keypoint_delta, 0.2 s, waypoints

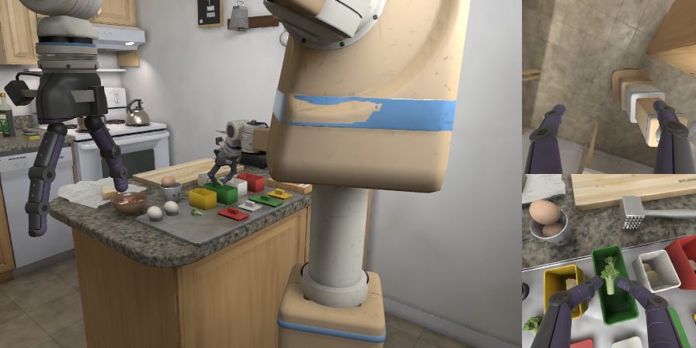R -143 388 1306, -33 84 44, 80 1 60, 19, tips 0 -17 146, 0 19 147. L -209 155 437, 0 100 0, 23 0 97, 126, tips 0 75 146, 0 -74 147. Base. Camera 1376, 0 27 96, 100 -1 0

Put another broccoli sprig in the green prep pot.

R498496495492500493506501505t500492499i500508500 L500500500 B500500500
